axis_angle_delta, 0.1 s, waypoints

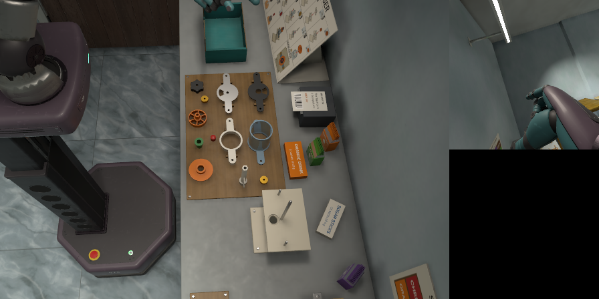R 513 19 630, 66 -70 -26, -50 -68 54, 72, tips 15 -12 123, 15 105 124, 6 43 74, -10 40 67, -22 39 60. Base. Camera 437 -541 1163, 4 43 -90, 100 -6 1

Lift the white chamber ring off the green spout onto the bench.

position: 3.2 0.0 -12.3; rotation: -0.62 0.14 0.78 21.4; gripper: 7.2; thumb: 0.0 0.0 0.0; index: 0.0 0.0 0.0; middle: 0.0 0.0 0.0; ring: 0.0 0.0 0.0; little: 0.0 0.0 0.0
base: 0.0 0.0 0.0
